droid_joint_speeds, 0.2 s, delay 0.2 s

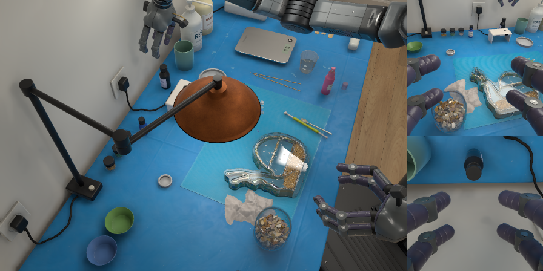R joints 50 58 -7 55 -140 98 106, 660 -719 196, 17 -16 -97, 70 72 0, 54, tips 22 -37 176, 22 36 176, -22 36 176, -22 -36 176. L joints -5 36 2 138 -100 62 -117, 476 22 294, 43 -83 -35, -88 -48 5, 80, tips 22 50 176, 22 -49 176, -22 -49 176, -22 49 176. Torso joints 574. Camera 886 298 1054, -21 -56 -80, -93 38 -2

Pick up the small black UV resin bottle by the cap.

[-0.07, -0.01, 0.01, -0.01, 0.02, -0.07, 0.01, 0.64, 0.000, 0.000, 0.000, 0.000, 0.000, 0.000, 0.000, 0.000, 0.000, 0.000, 0.000, 0.000, 0.00, 0.00, 0.00, 0.00, 0.00, 0.00, 0.00, 0.47, 0.000, 0.000, 0.000, 0.000, 0.000, 0.000, 0.000, 0.000, 0.000, 0.000, 0.000, 0.000, 0.000]
